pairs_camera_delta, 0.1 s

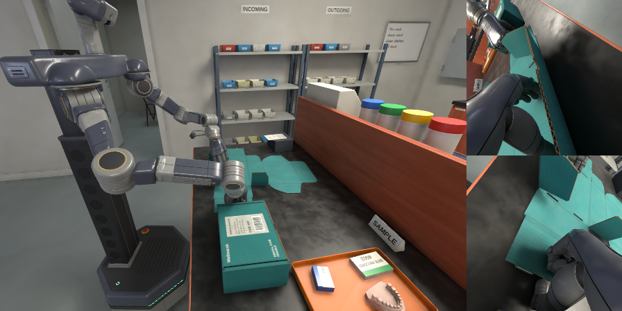R -5 208 769, 1 93 36, 7 -36 93, 4, tips 17 24 106, 21 42 63, 6 44 75, -10 40 67, -21 39 60. L -61 54 1036, 29 85 43, -11 -41 90, 91, tips 15 6 124, 21 -100 125, 4 -99 125, -12 -100 122, -28 -99 105. Base. Camera 1337, -2 -90 -44

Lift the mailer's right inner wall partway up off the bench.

R: position x=+1 y=-2 z=+8 rotation rx=+0.1 ry=+0.0 rz=+0.1 grip=+1 thumb thumb_x=+0 thumb_y=+0 thumb_z=+1 index index_x=+0 index_y=+0 index_z=+0 middle middle_x=+0 middle_y=+0 middle_z=+0 ring ring_x=+0 ring_y=+0 ring_z=+0 little little_x=+0 little_y=+0 little_z=+0 | L: position x=+2 y=+15 z=+13 rotation rx=-0.5 ry=+0.1 rz=+0.9 grip=-15 thumb thumb_x=+7 thumb_y=-3 thumb_z=+0 index index_x=+2 index_y=+5 index_z=+1 middle middle_x=+0 middle_y=+0 middle_z=+0 ring ring_x=+0 ring_y=+0 ring_z=+0 little little_x=+0 little_y=-1 little_z=+0 | base forward=+0 left=+0 turn_left=+0.0
